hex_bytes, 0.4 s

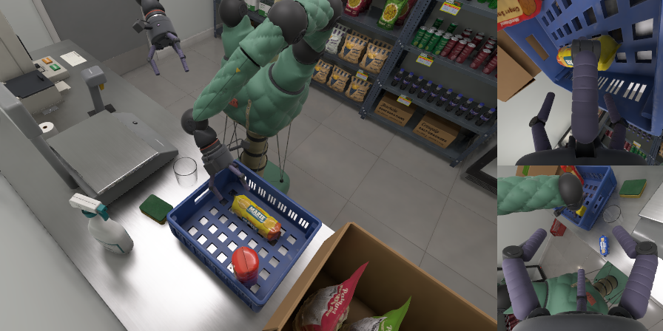R -184 483 734, 42 54 -73, -91 22 -35, 102. L 21 706 447, 54 71 -46, -54 71 45, 102. Camera 832, 6 79 61, 100 -8 0

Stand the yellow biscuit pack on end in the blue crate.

7FE8007FC8008008000017D7800A21800800800000
